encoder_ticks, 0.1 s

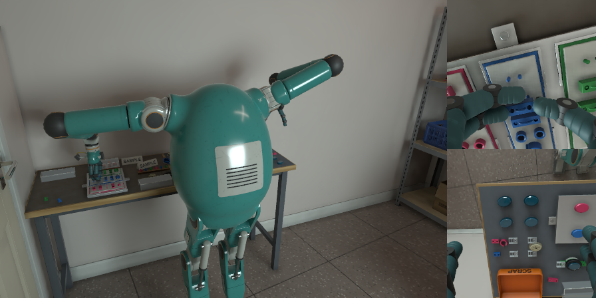R joints 72 127 -70 137 105 -69 -62, 251 -422 221, 0 -1 -100, 0 100 -1, 126, tips 0 -75 146, 12 74 147, -12 74 147. L joints 22 88 -33 106 -97 67 7, 350 459 29, 1 -4 -100, 95 -30 2, 15, tips 0 20 130, 12 -5 129, -12 -20 131. Torso joints 470. Base. Camera -1089 453 722, 85 -37 -38, -40 -92 1
2868,3494,1246,3610,3246,1261,1346,126,0,-75,146,12,74,147,-12,74,147,2298,3048,1667,3258,939,2805,2129,15,0,20,130,12,-5,129,-12,-20,131,470,0,0,2048

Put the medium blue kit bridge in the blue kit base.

2868,3494,1246,3610,3246,1260,1346,126,0,-75,146,12,74,147,-12,74,147,2296,3045,1665,3255,936,2802,2128,0,0,17,128,12,-5,129,-12,-15,130,470,0,0,2048
